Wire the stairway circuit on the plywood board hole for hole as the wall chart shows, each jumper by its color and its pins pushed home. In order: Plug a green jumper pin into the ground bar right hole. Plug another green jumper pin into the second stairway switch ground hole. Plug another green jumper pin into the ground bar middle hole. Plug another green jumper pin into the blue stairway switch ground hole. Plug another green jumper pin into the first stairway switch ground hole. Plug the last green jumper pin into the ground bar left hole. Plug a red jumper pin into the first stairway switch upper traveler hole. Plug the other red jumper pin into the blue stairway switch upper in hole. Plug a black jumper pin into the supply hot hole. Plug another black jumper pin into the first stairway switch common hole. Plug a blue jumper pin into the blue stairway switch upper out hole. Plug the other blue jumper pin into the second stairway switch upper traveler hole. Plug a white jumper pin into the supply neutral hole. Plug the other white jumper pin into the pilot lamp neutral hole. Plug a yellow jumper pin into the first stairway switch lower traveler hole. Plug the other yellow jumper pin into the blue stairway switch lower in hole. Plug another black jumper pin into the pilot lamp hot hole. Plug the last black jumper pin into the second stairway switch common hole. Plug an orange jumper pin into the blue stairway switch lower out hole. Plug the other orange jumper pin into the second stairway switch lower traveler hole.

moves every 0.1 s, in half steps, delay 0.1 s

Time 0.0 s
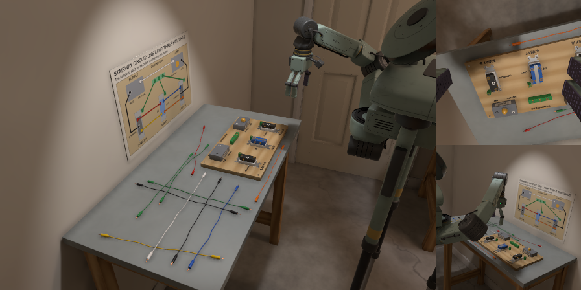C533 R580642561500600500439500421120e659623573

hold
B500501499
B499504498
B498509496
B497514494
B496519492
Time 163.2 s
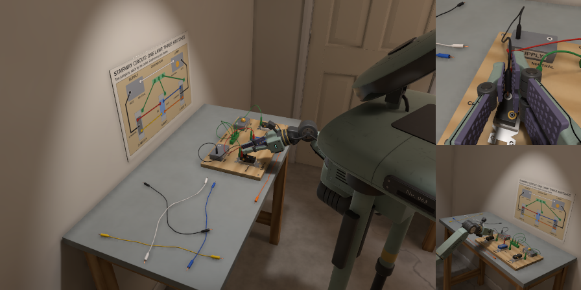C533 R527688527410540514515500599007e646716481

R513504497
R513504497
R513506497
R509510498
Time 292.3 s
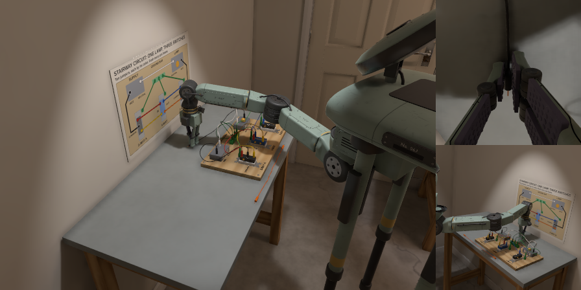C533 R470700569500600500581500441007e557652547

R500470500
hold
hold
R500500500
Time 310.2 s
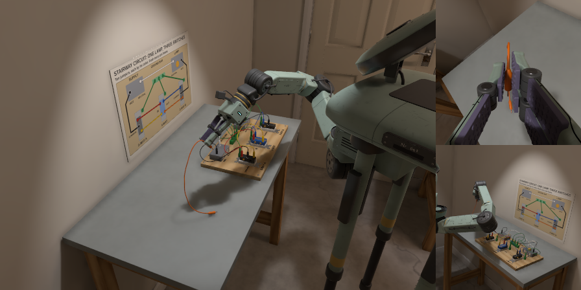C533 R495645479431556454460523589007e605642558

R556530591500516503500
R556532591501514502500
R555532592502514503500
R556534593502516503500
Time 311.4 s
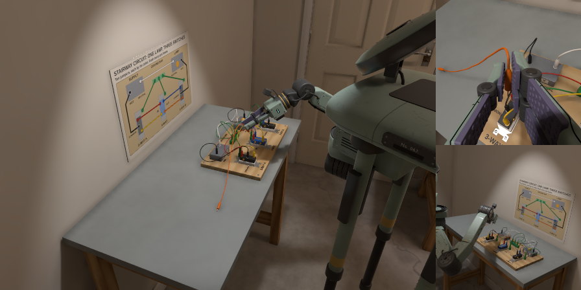C533 R531664537414550485490513599007e659684539

R557530592507516505500
R558530589508516507500
R553534578509514505500
R546542565511512504500
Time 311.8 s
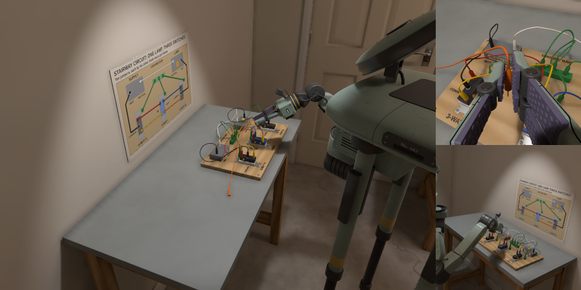C533 R543671555411546497500507600007e665696528

R532550546511510501500
R518554529510508500500
R510548515507506499500
R504536505
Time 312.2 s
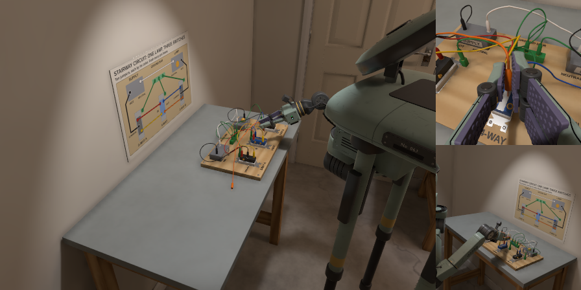C533 R548681562411544505506501600007e667705521

R503524500
R500516500
hold
hold
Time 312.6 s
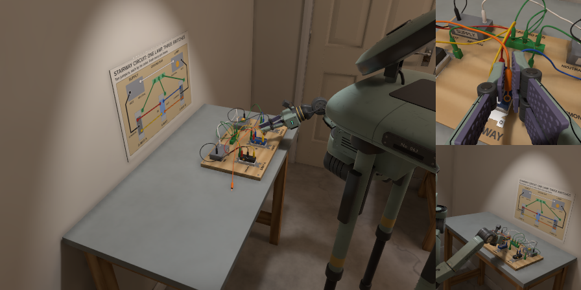C533 R548685562411545506506500600007e667708519

hold
hold
hold
R502504499
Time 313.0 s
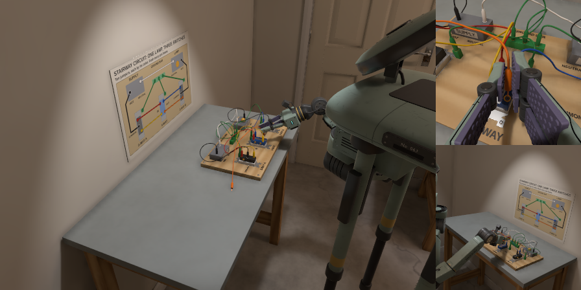C533 R548685562411545506506500600007e667708519

R502508499
R499512498
R496512498
R496510501
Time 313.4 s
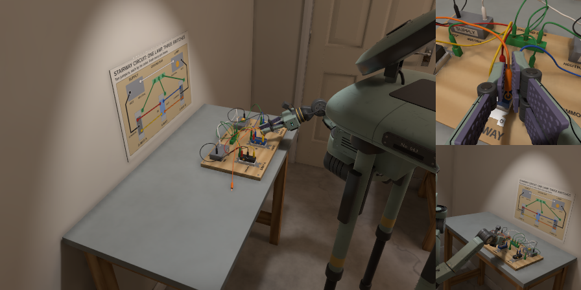C533 R548687562411545505506500600007e667709518

R496508501
R497506500
R499506498
hold
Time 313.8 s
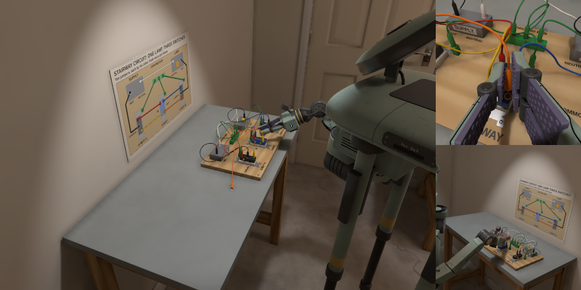C533 R548688562411545506507500600007e666710517

hold
R497506500500500500500
hold
R500504500
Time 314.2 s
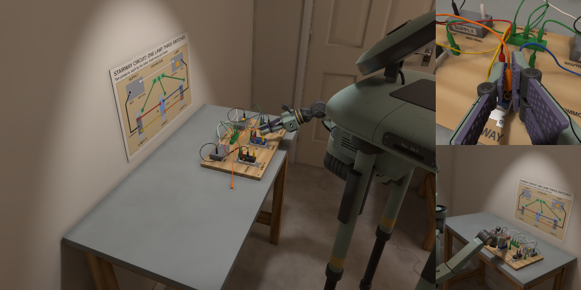C533 R548688562411544506507500600007e666710517

R504504499
R507504499
R510502500
R512502499
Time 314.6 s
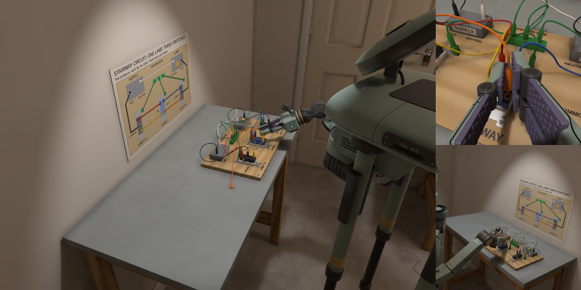C533 R548688562410543506507500600007e666711516

R514504499
R514504499
R514506499
R512508499
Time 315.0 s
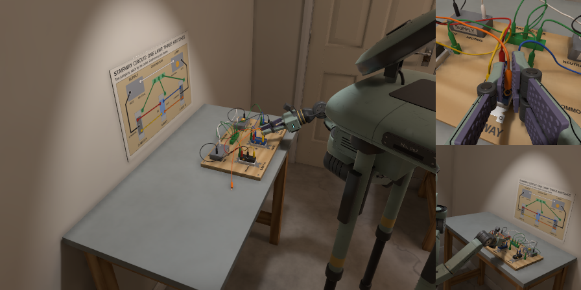C533 R550688562410543506507499600007e667711515

R509512498
R504516499
R504522499
R503524500
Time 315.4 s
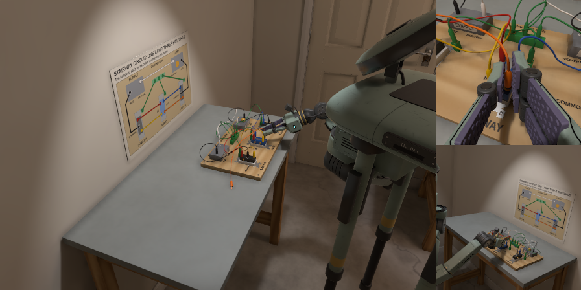C533 R551689562410543507507499600007e667713513

R500522500
hold
R500518500
hold
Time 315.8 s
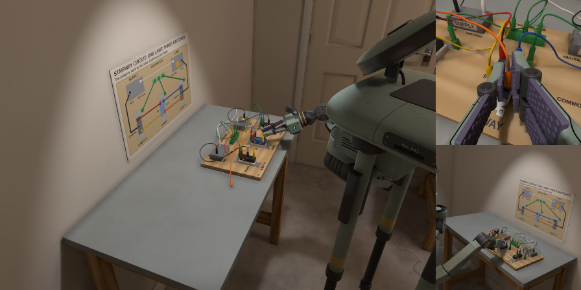C533 R551690562409542507507499600007e667714512

hold
R500510500
R500502500498498494510
R500500500498500494507
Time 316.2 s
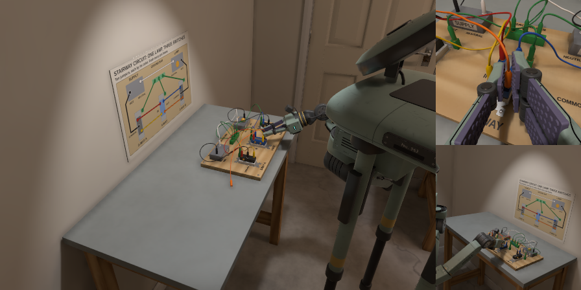C533 R551690562410543506506500600008e667713513

hold
hold
R502500499
R506498501
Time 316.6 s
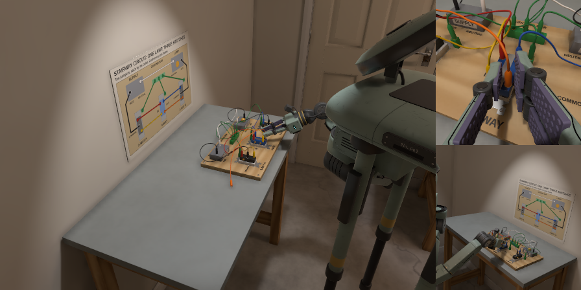C533 R551690562411545506507500600014e667712514

R513494500
R524488499
R532484498
R526484497500498497500
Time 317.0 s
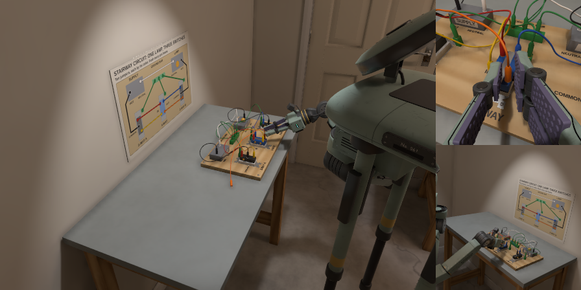C533 R556688562411545506507500600014e669711512

R517482499499498493500
R513472500498500481500
R513458500498500471500
R509446495496502462500
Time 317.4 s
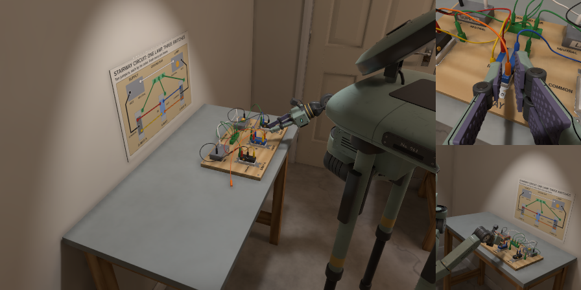C533 R559681561417556505506500600014e673698518

R503438490497504457500
R488438479497510457500
R476446466496518462500
R462460449494528469500
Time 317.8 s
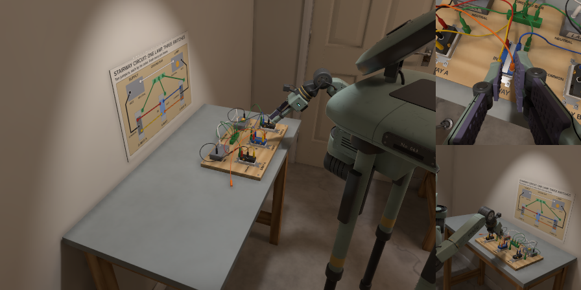C533 R557669557438578509514500599014e671665530

R450474433494536477500
R441486422494540479500
R437494420492540481500e422364521
R436500418490540480500e396394539
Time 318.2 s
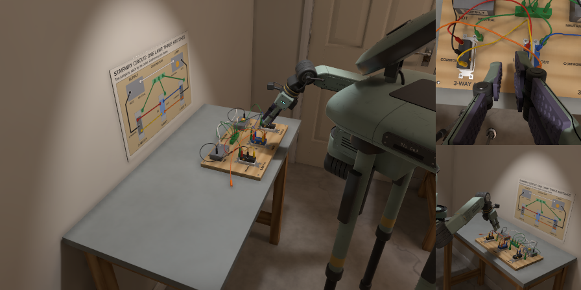C533 R545665542456588519541500591014e659635535

R437500420488540481500e371432556
R436500418486542483500e352454561
R437502417486542483500e343468553
R436506416485542484500e335482543
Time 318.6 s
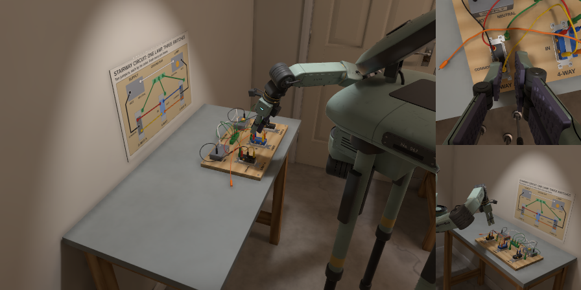C533 R532665525475594522566500575014e629623546

R440512420483540485500e341502534
R445528427482540486500e351522528
R450544433483542488500e376522514
R455564439481542489500e395538512
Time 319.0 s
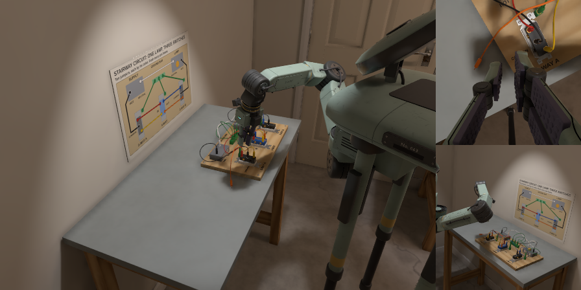C533 R520671509491598515585500552014e598625551

R461574447481540492500e418542509
R465574456482536494500e438536505
R470564462483530495500
R481546472488522497500
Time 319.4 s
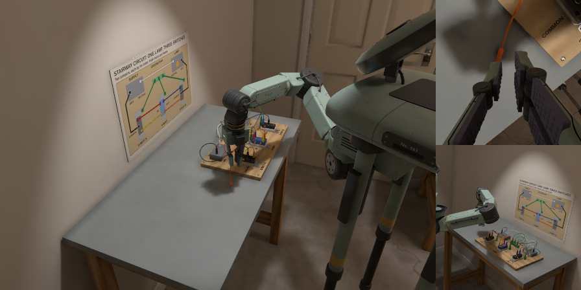C533 R512686499499600504596499528014e583632552

R488530481492514499500
R494514492496508501500
hold
R500500500
